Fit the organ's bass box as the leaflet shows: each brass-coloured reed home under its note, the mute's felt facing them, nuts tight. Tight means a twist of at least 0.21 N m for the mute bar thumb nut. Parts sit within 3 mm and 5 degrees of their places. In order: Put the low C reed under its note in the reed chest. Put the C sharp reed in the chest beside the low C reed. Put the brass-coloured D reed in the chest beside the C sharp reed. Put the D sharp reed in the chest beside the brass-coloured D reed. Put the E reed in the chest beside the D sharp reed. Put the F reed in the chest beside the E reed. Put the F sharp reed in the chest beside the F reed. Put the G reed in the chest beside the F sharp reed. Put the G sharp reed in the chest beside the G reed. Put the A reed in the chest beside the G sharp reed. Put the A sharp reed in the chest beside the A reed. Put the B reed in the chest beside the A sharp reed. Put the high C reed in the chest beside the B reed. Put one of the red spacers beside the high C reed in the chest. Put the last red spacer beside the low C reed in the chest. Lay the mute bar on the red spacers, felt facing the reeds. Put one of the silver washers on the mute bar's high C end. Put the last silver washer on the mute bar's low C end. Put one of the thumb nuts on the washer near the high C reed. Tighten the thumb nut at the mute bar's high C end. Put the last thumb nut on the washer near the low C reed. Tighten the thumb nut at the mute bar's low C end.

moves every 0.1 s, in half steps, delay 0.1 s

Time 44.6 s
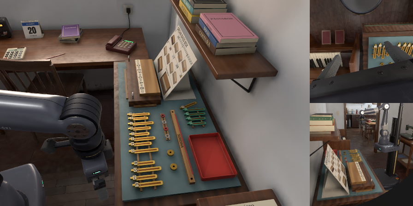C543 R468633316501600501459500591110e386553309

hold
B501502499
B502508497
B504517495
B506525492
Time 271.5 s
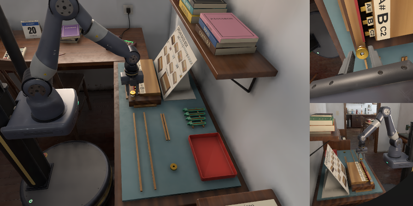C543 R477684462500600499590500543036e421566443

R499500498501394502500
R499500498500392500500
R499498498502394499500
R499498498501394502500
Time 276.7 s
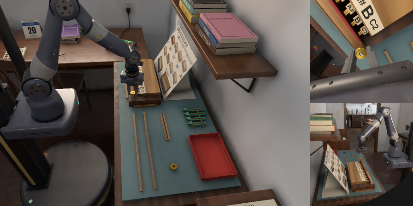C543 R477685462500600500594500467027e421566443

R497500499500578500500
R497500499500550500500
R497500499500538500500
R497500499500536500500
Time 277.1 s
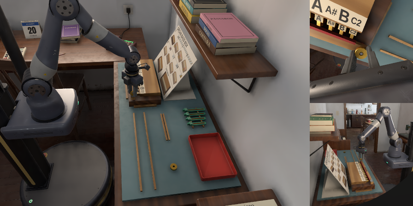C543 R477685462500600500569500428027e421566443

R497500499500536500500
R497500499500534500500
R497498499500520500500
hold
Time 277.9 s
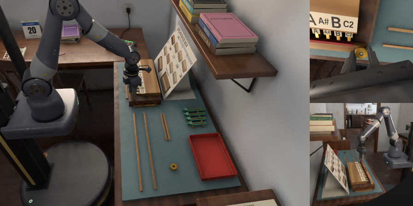C543 R477685462500600500559500420037e421566443

R499500498500406500500
R499500498500392500500
R499498498501394502500
R499498498501392502500
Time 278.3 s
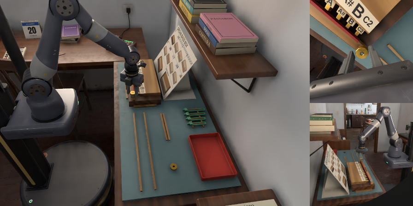C543 R477685462500600500599500483036e421566443

R501500497500394500500
R499500498500392500500
R499498498501392502500
R500498500501392502500
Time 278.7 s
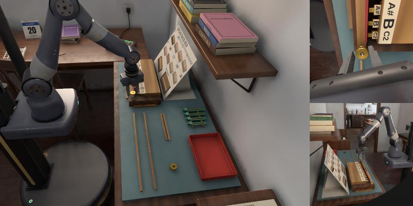C543 R477685462500600499580501561036e421566443

R500498500501394502500
R499500498501390502500
R499500498503394501500
R497500499503394501500
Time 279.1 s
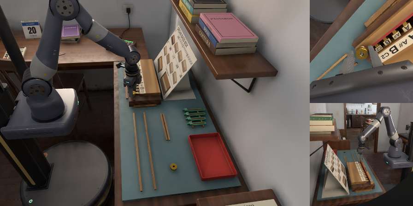C543 R477685462500600500510500599036e421566443

R497498499500392500500
R499498498500392500500
R500498500500394500500
R499498498500394500500
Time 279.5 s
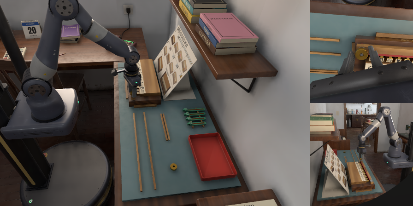C543 R477685462500600500435501576036e421566443

R499500498501390502500
R499500498501394502500
R500498500500394500500
R499498498500392500500
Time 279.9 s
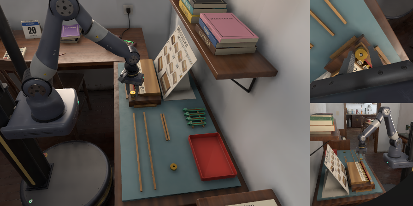C543 R477685462500600500400500504036e421566443

R499500498501390502500
R499500498501392502500
R498498501502394499500
R497498499502394499500
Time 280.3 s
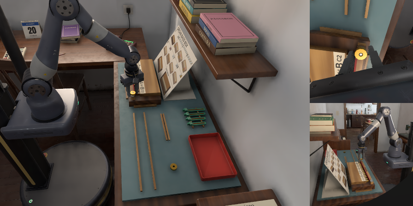C543 R477685462500600500430500428036e421566443

R499498498501394502500
R499500498501392502500
R499500498500400500489
R497498499500450500500
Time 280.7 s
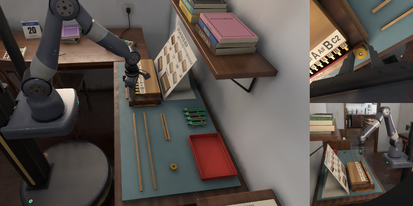C543 R477685462500600500502500400032e421566443

R497498499500506500500
R499498498500558500500
R499498498499594498500
R499498498499606498494
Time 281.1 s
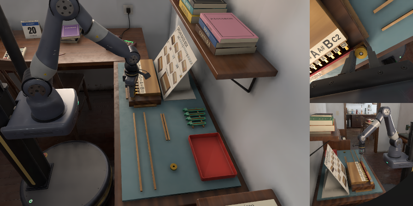C543 R477685463500600500468500405028e421566443

R498498496500606500500
R498498496500610500500
R498498496499610498500
R498498494497610499500
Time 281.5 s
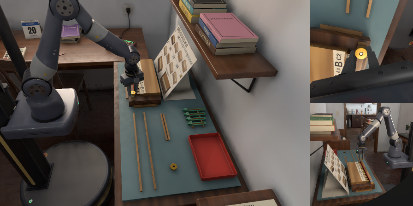C543 R477685463500600500409501459027e421566443

R498498494498608501500
R496498495500608500500
R496498495499608498500
R496500495498606501500
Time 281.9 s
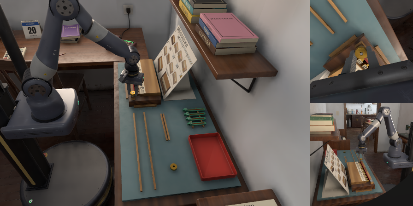C543 R477685463501600500408501539027e421566443

R496500495498606501500
R496500495498610501500
R496500495498610501500
R494500496498608501500
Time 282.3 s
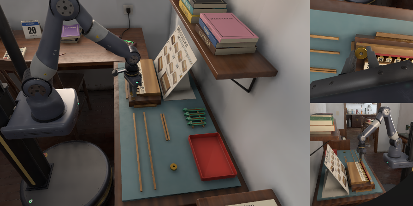C543 R477685463500600500465500594027e421566443

R494500496498608501500
R494500496497606499500
R494500496497608499500
R494500496500610500500
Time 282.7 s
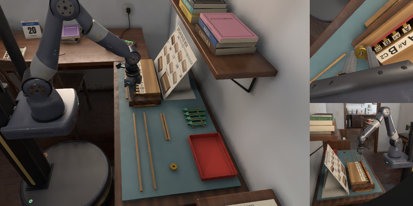C543 R477685462501600499545500589027e421566443

R495500498500610500500
R495500498500610500500
R495500498500608500500
R495500498500608500500
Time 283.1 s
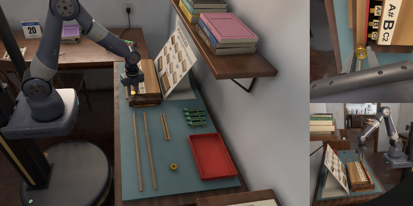C543 R477685462500600500596500527027e421566443

R496500500500606500500
R496500500500608500500
R496500500497608499500
R497500499497608499500
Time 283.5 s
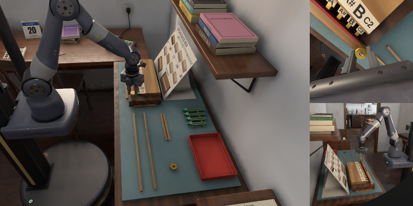C543 R477685462500600500586500448027e421566443

R497500499500602500500
R497500499500562500500
R497500499500520500500
hold
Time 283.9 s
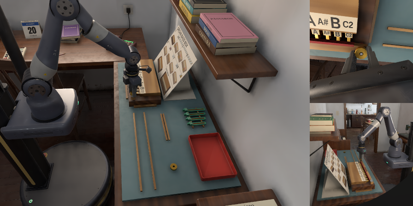C543 R477685462499600500551500414027e422566443

hold
R497500499500488500510
R497500499500472500509
R499498498500438500500
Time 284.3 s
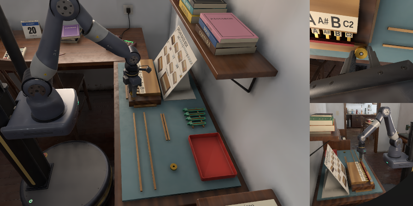C543 R477685462499600500559500420037e422566443

R499498498500408500500
R499498498502394499500
R499498498503394501500
R499498498501392502500
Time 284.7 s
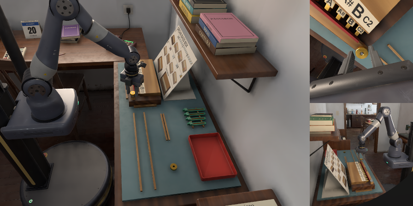C543 R477685462500600500598500482036e421566443

R500500500500392500500
R500500500500394500500
R499500498501392502500
R499498498501392502500
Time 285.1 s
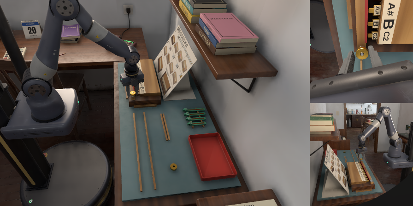C543 R477685462500600499580501560036e421566443

R499498498500392500500
R499498498500394500500
R499500498501394502500
R499500498501392502500
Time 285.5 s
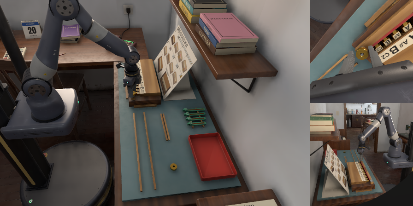C543 R477685462500600499511501599036e421566443

R499498498501392502500
R499498498501392502500
R500500500500390500500
R498500501502394499500
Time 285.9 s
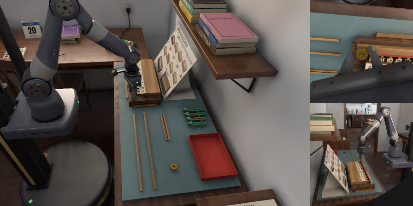C543 R477685462500600499434501575036e421566443

R497498499501394502500
R499498498501394502500
R499500498500394500500
R499500498500392500500
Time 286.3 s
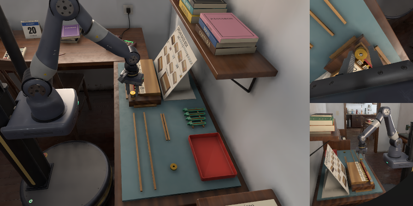C543 R477685462500600500400500503036e421566443

R500498500501394502500
R500498500501394502500
R499498498502392499500
R497500499502392499500
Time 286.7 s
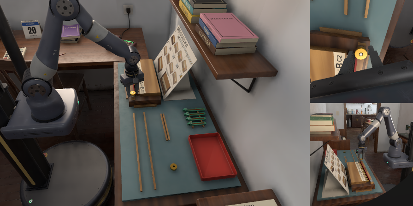C543 R477685462500600500430500429036e421566443

R497500499501394502500
R499498498501392502500
R499498498500402500489
R499498498500448500500
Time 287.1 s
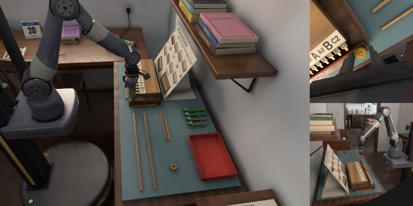C543 R477685462500600500502500400032e421566443

R499500498500508500500
R499500498500558500500
R499500498499594498500
R498500496499608498494
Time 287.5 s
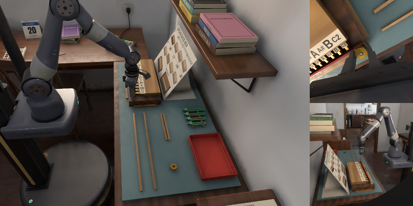C543 R477685463500600500469500405029e421566443

R498500496499610498500
R498500496500608500500
R498500496500610500500
R498500494498608501500
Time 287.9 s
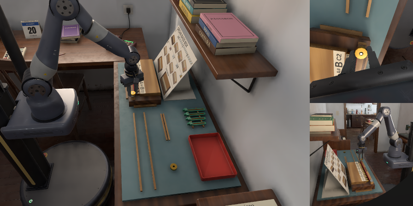C543 R477685463500600501409501458029e421566443

R498500494497610499500
R496500495497610499500
R497500497500610500500
R497500497500608500500
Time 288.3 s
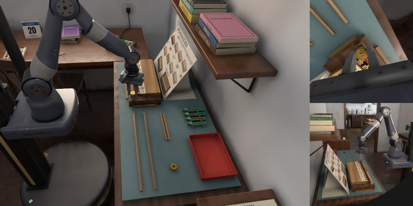C543 R477685462500600500408500539027e421566443

R497500497500608500500
R497500497499608498500
R497500497499608498500
R497500497500610500500
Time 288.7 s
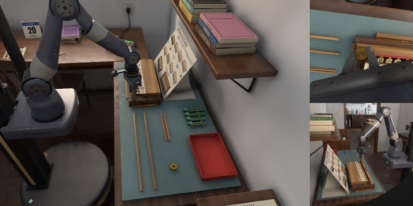C543 R477685462501600500466500594027e421566443

R497500497498608501500
R497500497498608501500
R497500497500610500500
R497500497499610498500
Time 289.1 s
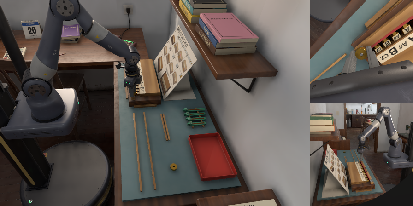C543 R477685462500600500546500589027e421566443

R497500497497608499500
R497500497498608501500
R497500497500608500500
R496500495500612500500
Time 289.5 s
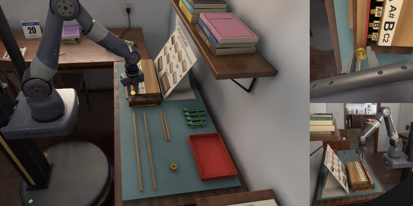C543 R477685463500600500596500528027e422566443

R496500495500612500500
R496500495500610500500
R496500495498606501500
R496500495498606501500
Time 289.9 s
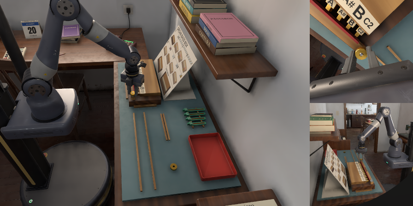C543 R477685463500600500586500449027e422566443

R496500495497602499500
R494500496497564499500
hold
hold
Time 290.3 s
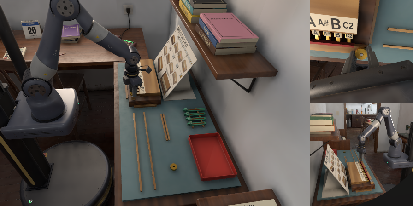C543 R477685462500600500551500414027e422566443

hold
R499498498500500500500
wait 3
R497498497500488500510
R494500496499472503509
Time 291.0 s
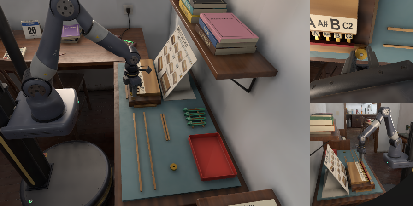C543 R477685462500600500554500416030e422566443

R497500497499440503500
R499500498500408500500
R499498498502394499500
R497498499501394502500
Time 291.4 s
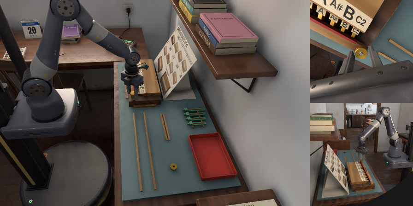C543 R477685462500600500592500462036e422566443

R499498498501390502500
R500500500501394502500
R499500498500394500500
R499498498502394499500
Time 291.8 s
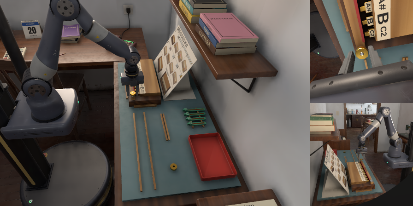C543 R477686462500600499591500542036e422566443

R499498498501392502500
R499500498501390502500
R500500500501394502500
R499498498500394500500
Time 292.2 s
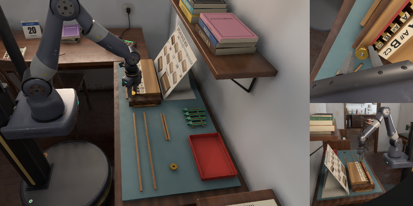C543 R477686462500600499530501595036e422566443

R497498499500394500500
R497498499501392502500
R500500500501392502500
R499500498501392502500
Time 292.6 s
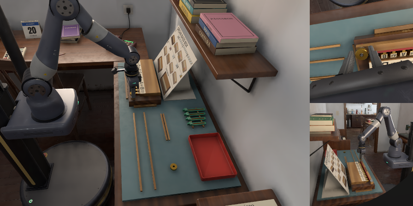C543 R477685462500600500452501588036e421566443

R499498498501390502500
R499498498500392500500
R500500500502392499500
R497500499501394502500
